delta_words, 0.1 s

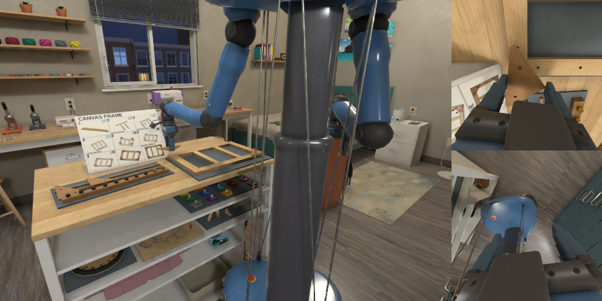R 493 357 1045, 0 100 0, 99 0 -14, 94. L -309 389 1252, 0 100 0, 44 0 -90, 71. Base. Camera 472, 0 31 95, 100 1 0

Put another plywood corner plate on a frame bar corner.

R right 0 tipaway 0 L right 39 up 1 away 22 ccw 18 close 10 B500500500
